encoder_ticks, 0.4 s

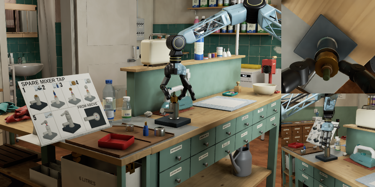R joints 19 58 63 94 -57 65 -160, 731 246 147, 0 0 -100, -77 -64 0, 36, tips 0 -33 176, 30 98 175, 0 26 178, -30 96 176. Torso joints 570. Camera -391 1740 482, 66 -73 -17, -74 -67 0
2265,2712,2768,3117,1400,2791,229,36,0,-33,176,30,98,175,0,26,178,-30,96,176,570

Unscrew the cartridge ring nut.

2271,2722,2786,3117,1382,2804,142,21,0,-13,169,30,95,176,0,-6,164,-30,95,176,570
